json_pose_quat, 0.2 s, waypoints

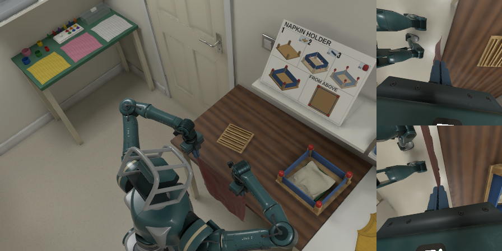R 346 -158 935, 0 0 -100, 100 0 0, 2. L 346 141 936, 0 -14 -99, 100 0 0, 2. Base. Camera -168 -658 2369, 33 53 -78, 73 -67 -14
{"right": {"position": [0.346, -0.158, 0.935], "rotation": [0.003, -0.709, -0.705, 0.001], "gripper": 0.002}, "left": {"position": [0.346, 0.141, 0.936], "rotation": [0.051, 0.705, 0.706, -0.048], "gripper": 0.002}, "base": [0.000, 0.000, 0.000]}

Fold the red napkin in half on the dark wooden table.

{"right": {"position": [0.346, -0.159, 0.935], "rotation": [0.002, -0.708, -0.706, 0.001], "gripper": 0.000}, "left": {"position": [0.346, 0.141, 0.937], "rotation": [0.052, 0.705, 0.706, -0.047], "gripper": 0.005}}
